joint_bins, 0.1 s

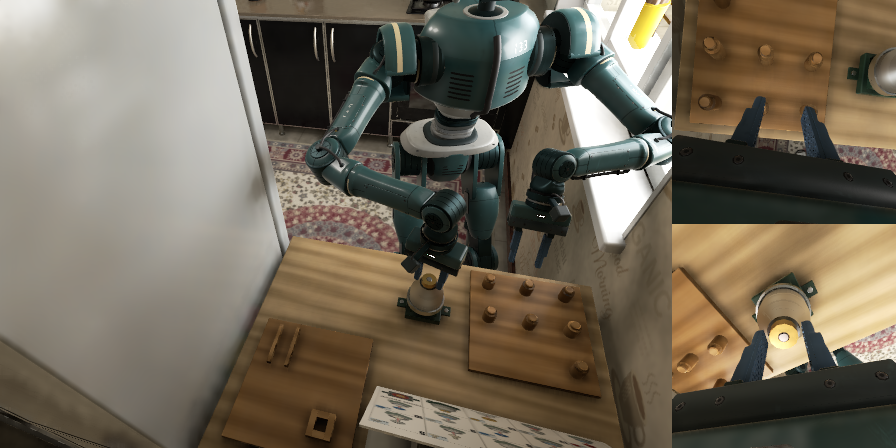R joints 66 36 -64 87 -110 100 81, 515 -201 120, -1 0 -100, -59 -81 1, 41. L joints 69 25 -80 107 -131 80 56, 490 16 125, 44 -19 -88, -40 -91 -1, 43. Torso joints 436. Base. Camera 987 -394 820, -68 0 -73, 6 100 -6

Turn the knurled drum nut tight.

130 128 124 128 130 126 88 94 128 128 128 128 128 128 128 100 128 128 128 128
